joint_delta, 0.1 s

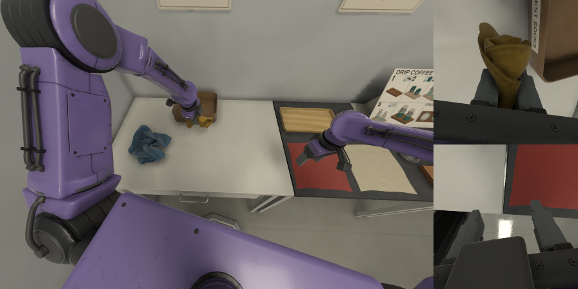R joints 136 47 32 114 -48 -72 36, 460 -251 960, 0 0 -100, 50 -87 0, 64. L joints 139 7 2 104 -10 -24 -76, 554 262 930, 26 0 -96, 96 -4 26, 21. Torso joints 773. Base. Head 17 58. Camera 116 21 1475, 51 15 -85, 29 -96 0

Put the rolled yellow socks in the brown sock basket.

R499499501499501500500500 L431513495364519454521494 B500500500 E499500
